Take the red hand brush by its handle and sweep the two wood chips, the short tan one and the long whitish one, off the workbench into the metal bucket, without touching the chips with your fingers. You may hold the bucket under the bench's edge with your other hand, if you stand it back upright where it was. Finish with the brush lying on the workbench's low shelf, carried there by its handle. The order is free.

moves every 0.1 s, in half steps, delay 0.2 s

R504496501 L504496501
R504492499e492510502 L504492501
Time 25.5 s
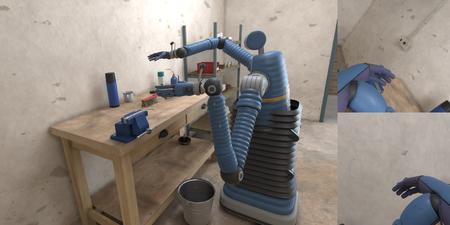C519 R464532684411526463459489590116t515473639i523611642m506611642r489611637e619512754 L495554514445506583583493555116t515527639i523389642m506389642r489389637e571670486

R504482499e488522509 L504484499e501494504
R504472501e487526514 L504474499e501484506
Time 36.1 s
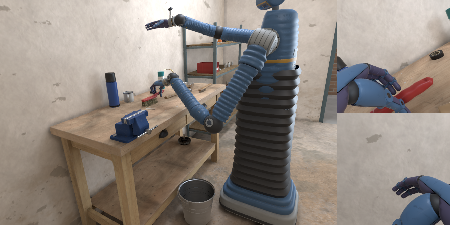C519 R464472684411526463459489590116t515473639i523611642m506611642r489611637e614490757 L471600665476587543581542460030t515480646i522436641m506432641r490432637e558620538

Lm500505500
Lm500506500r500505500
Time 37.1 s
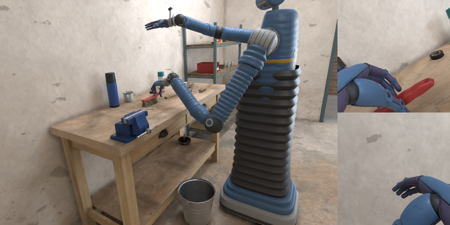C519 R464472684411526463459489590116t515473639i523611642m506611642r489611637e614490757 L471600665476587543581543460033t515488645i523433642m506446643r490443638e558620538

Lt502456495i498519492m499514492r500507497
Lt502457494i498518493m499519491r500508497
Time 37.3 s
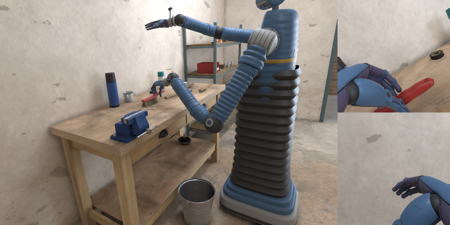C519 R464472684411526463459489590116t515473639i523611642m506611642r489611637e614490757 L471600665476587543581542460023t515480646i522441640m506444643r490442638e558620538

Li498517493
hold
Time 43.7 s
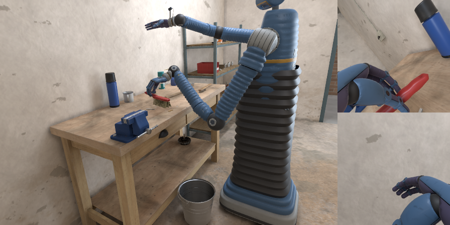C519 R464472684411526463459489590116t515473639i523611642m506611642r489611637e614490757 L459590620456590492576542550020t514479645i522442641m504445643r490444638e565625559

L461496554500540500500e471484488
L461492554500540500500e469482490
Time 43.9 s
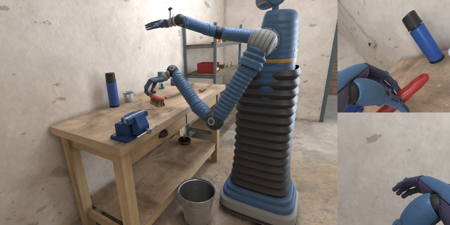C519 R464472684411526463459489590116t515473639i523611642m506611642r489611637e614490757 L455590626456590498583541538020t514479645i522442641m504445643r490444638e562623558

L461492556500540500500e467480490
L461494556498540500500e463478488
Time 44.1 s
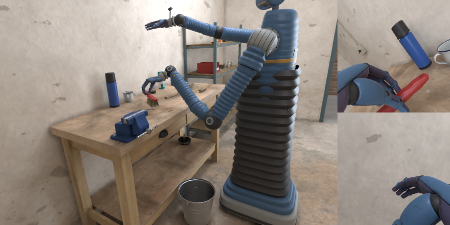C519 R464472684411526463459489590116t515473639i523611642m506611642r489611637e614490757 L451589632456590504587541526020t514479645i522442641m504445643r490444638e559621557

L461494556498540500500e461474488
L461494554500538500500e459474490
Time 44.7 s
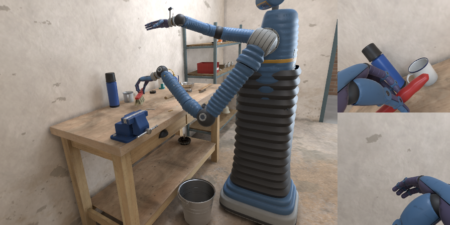C519 R464473684411526463459489590116t515473639i523611642m506611642r489611637e614490757 L438590650462590521591541489020t514479645i522442641m504445643r490444638e548614554

hold
hold
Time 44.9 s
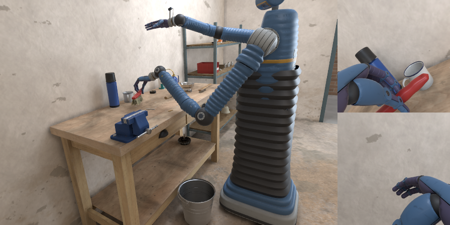C519 R464472684411526463459489590116t515473639i523611642m506611642r489611637e614490757 L437589651462590522590541486020t514479645i522442641m504445643r490444638e547614554

L504500500498500502500
L504508498
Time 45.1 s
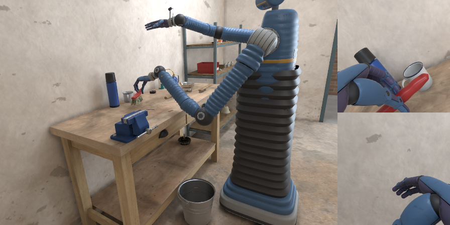C519 R464472684411526463459489590116t515473639i523611642m506611642r489611637e614490757 L437589651462590522590541486020t514479645i522442641m504445643r490444638e547614554

L504526494500498504500
L505540490502498504500
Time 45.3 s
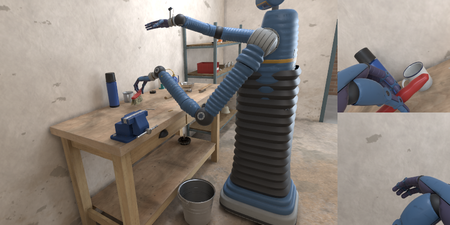C519 R464472684411526463459489590116t515473639i523611642m506611642r489611637e614490757 L438590651462590522590541486020t514479645i522442641m504445643r490444638e548614553

L515540489502500504500
L529528486502500504500
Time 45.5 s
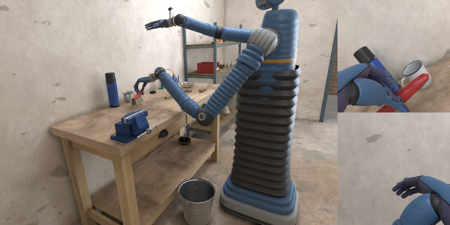C519 R464472684411526463459489590116t515473639i523611642m506611642r489611637e614490757 L437594650461589522590543487020t514479645i522442641m504445643r490444638e551616552

L559512481e538524470
L587502473e548526461
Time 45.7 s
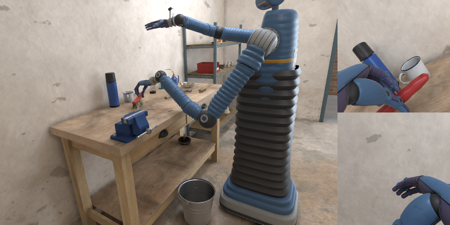C519 R464472684411526463459489590116t515473639i523611642m506611642r489611637e614490757 L439598649460588524589544488020t514479645i522442641m504445643r490444638e555619549

L606496468e556530457
L612494466e562530459
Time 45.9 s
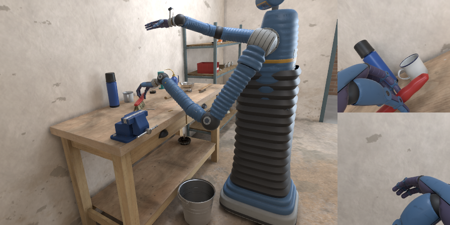C519 R464472684411526463459489590116t515473639i523611642m506611642r489611637e614490757 L448600646459588524589545488020t514479645i522442641m504445643r490444638e560622545

L614496466i499514495m501520489r500509496e564530458
L614496466e564526458
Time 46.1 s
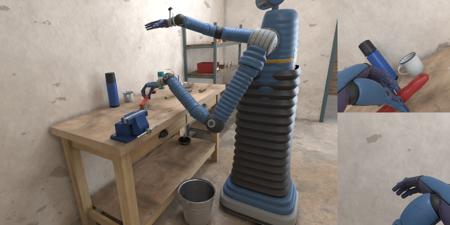C519 R464472684411526463459489590116t515473639i523611642m506611642r489611637e614490757 L457600643459588524589545488020t514479645i522442641m504445643r490444638e567625540

L616498466e566524456
L616496466e568520458
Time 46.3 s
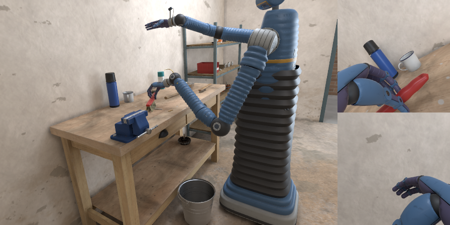C519 R464472684411526463459489590116t515473639i523611642m506611642r489611637e614490757 L471600638459588525589545489020t514479645i522442641m505445643r489444638e574628535

L616496466e570518458
L616496466e572516460
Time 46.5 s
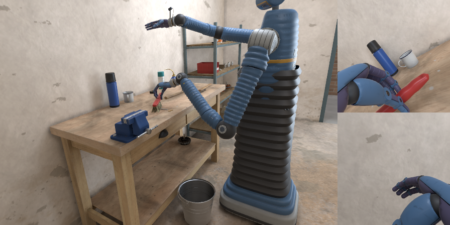C519 R464472684411526463459489590116t515473639i523611642m506611642r489611637e614490757 L480600636459588524589545488020t514479645i523442641m506445643r489444638e581631530

L616496464e574514460
L614496466e576512460
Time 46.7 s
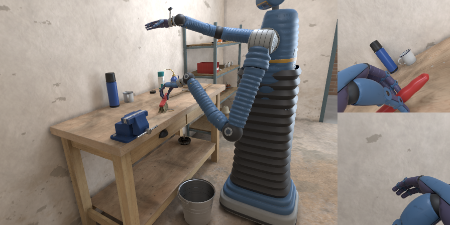C519 R464472684411526462459489590116t515473639i523611642m506611642r489611637e614490757 L492600632459588525589545489020t514479645i523442641m506445643r489444638e589632526

L614498466e578508458
L608498468e574504460
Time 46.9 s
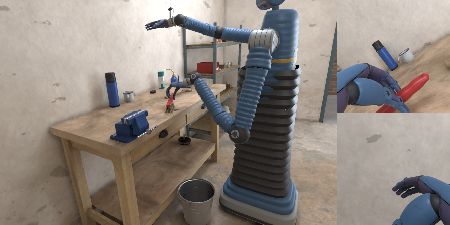C519 R464472684411526463459489590116t515473639i523611642m506611642r489611637e614490757 L507600627459588525589545489020t514479645i523442641m506445643r489444638e598633521

L571496478
hold
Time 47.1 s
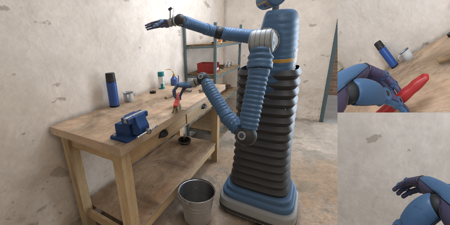C519 R464472684411526463459489590116t515473639i523611642m506611642r489611637e614490757 L518600624459588524589545488020t514479645i523442641m506445643r489444638e606634517

hold
L500498502
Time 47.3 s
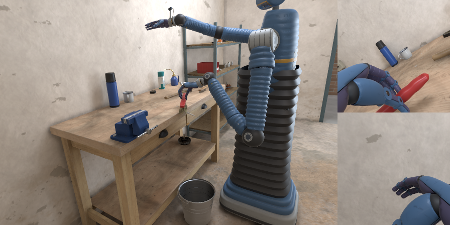C519 R464472684411526463459489590116t515473639i523611642m506611642r489611637e614490757 L521600623459588524589545489020t515479645i523442641m506445643r489444638e609634515

hold
hold
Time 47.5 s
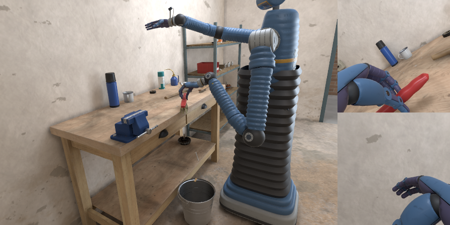C519 R463473684411526463459489590116t515473639i523611642m506611642r489611637e614490756 L521600623459588524589544488020t515479645i523442641m506445643r489444638e609634515

L504494500498500500500
hold
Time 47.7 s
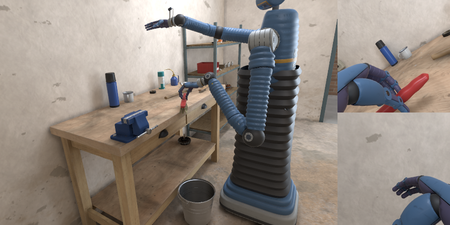C519 R463473684411526462459489590116t515473639i523611642m506611642r489611637e614490756 L521600623459588524589544488020t515479645i523442641m506445643r489444638e609634515

L504496502
hold
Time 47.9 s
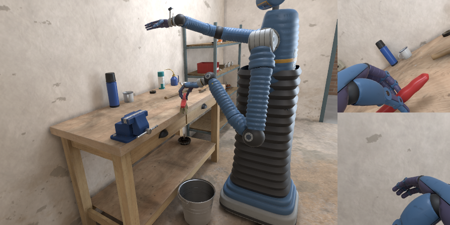C519 R464472684411526463459489590116t515473639i523611642m506611642r489611637e614490757 L521600623459588524589544488020t515479645i523442641m506445643r489444638e609634516

hold
hold
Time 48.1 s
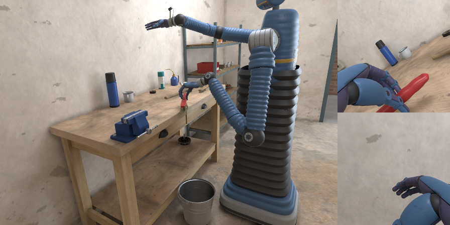C519 R464472684411526463459489590116t515473639i523611642m506611642r489611637e614490757 L521600623459588524589544488020t515479645i523442641m506445643r489444638e609634516

L487482487495506490500
L472470471491514478500
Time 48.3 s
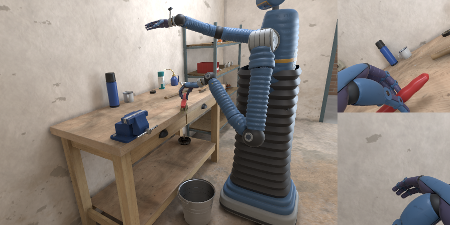C519 R464472684411526463459489590116t515473639i523611642m506611642r489611637e614490757 L521600623459588524589544488020t515479645i523442641m506445643r489444638e609634516

L464464458489520473500
L467468446488522471500i498513495m500519489r501510495e408464463
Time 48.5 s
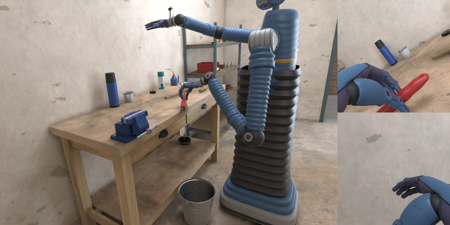C519 R464472684411526463459489590116t515473639i523611642m506611642r489611637e614490757 L520598621464590524591540485020t515479645i523442641m506445643r489444638e602633515

L478476429489522473500e431460440
L491484414489524477500e462458418
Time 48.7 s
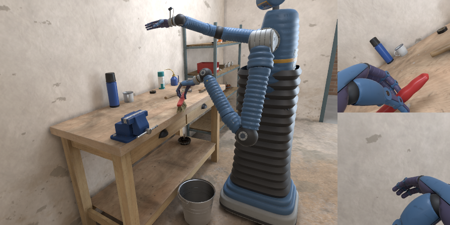C519 R464472684411526463459489590116t515473639i523611642m506611642r489611637e614490756 L516596617476594523593529477020t514479645i523442641m506445643r489444638e592629511

L509500405491526480500e503460400
L521514401493524486500e540458390
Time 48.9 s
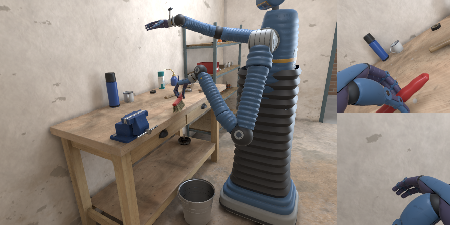C519 R463473684411526463459489590116t515473639i523611642m506611642r489611637e614490757 L514594608487597521593520468020t515479645i522442641m508445643r490443638e588625503

L525530403494522492500e572460390
R504496502 L525546411496520496500e593464403
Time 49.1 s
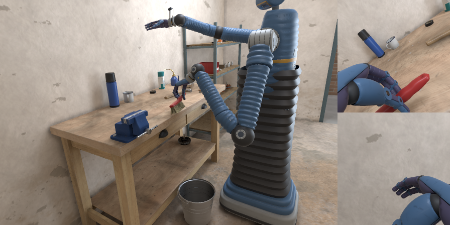C519 R464472684411526463459489590116t515473639i523611642m506611642r489611637e614490757 L517596595497598519590512457020t515479645i522442641m508445643r490443638e593620491

L522566427500516502500
L517584445502510506500t500459494
